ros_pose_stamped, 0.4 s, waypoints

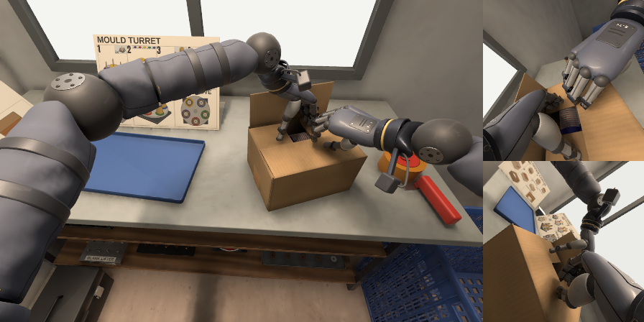R 554 -163 933, 51 19 -84, 45 78 44, 15, tips 12 34 123, 21 64 125, 4 64 125, -12 65 121, -27 67 109. L 603 -109 928, -11 -4 -99, -56 83 3, 96, tips 15 8 124, 22 -103 125, 4 -103 126, -13 -104 122, -28 -102 103. Base. Head 4 46. Camera 130 6 1291, 70 4 -72, 6 -100 0
right_pose: {position: {x: 0.5537, y: -0.1629, z: 0.9328}, orientation: {x: 0.285, y: 0.916, z: 0.171, w: 0.223}}
right_gripper: {position: 0.0152}
right_thumb: {thumb_x: 0.0121, thumb_y: 0.0340, thumb_z: 0.1229}
right_index: {index_x: 0.0212, index_y: 0.0639, index_z: 0.1253}
right_middle: {middle_x: 0.0043, middle_y: 0.0644, middle_z: 0.1253}
right_ring: {ring_x: -0.0123, ring_y: 0.0649, ring_z: 0.1215}
right_little: {little_x: -0.0272, little_y: 0.0667, little_z: 0.1095}
left_pose: {position: {x: 0.6032, y: -0.1087, z: 0.9280}, orientation: {x: 0.291, y: -0.955, z: 0.005, w: 0.060}}
left_gripper: {position: 0.0958}
left_thumb: {thumb_x: 0.0152, thumb_y: 0.0079, thumb_z: 0.1242}
left_index: {index_x: 0.0215, index_y: -0.1029, index_z: 0.1251}
left_middle: {middle_x: 0.0039, middle_y: -0.1031, middle_z: 0.1261}
left_ring: {ring_x: -0.0128, ring_y: -0.1039, ring_z: 0.1215}
left_little: {little_x: -0.0279, little_y: -0.1020, little_z: 0.1033}
base: {forward: 0.0000, left: 0.0000, turn_left: 0.000}
head: {pan: 0.062, tilt: 0.800}

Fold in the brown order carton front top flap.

right_pose: {position: {x: 0.5536, y: -0.1643, z: 0.9252}, orientation: {x: 0.286, y: 0.918, z: 0.168, w: 0.218}}
right_gripper: {position: 0.0360}
right_thumb: {thumb_x: 0.0216, thumb_y: 0.0125, thumb_z: 0.1269}
right_index: {index_x: 0.0211, index_y: 0.0643, index_z: 0.1260}
right_middle: {middle_x: 0.0044, middle_y: 0.0647, middle_z: 0.1251}
right_ring: {ring_x: -0.0124, ring_y: 0.0645, ring_z: 0.1216}
right_little: {little_x: -0.0272, little_y: 0.0668, little_z: 0.1095}
left_pose: {position: {x: 0.6169, y: -0.0826, z: 0.9845}, orientation: {x: 0.225, y: -0.973, z: 0.041, w: 0.031}}
left_gripper: {position: 0.0960}
left_thumb: {thumb_x: 0.0152, thumb_y: 0.0111, thumb_z: 0.1237}
left_index: {index_x: 0.0215, index_y: -0.1045, index_z: 0.1252}
left_middle: {middle_x: 0.0038, middle_y: -0.1046, middle_z: 0.1249}
left_ring: {ring_x: -0.0127, ring_y: -0.1050, ring_z: 0.1214}
left_little: {little_x: -0.0288, little_y: -0.1048, little_z: 0.1018}
base: {forward: 0.0001, left: 0.0000, turn_left: 0.000}
